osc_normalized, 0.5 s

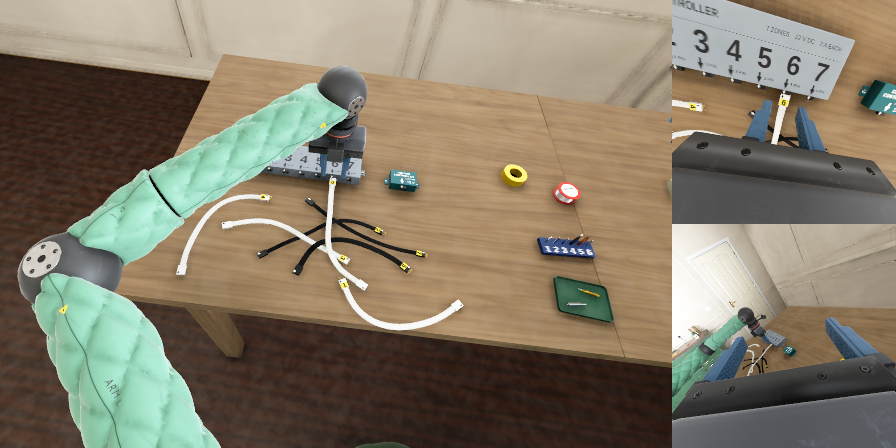R 639 -367 326, 70 71 -7, 67 -69 -26, 110. L 797 147 63, 1 0 -100, -19 -98 0, 34. Camera 278 239 660, 53 -12 -84, -10 -99 8

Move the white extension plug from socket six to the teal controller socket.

[0.002, 0.003, -0.001, 0.000, 0.000, 0.000, -1.00, 0.002, 0.004, -0.046, 0.013, 0.012, 0.001, 0.37]
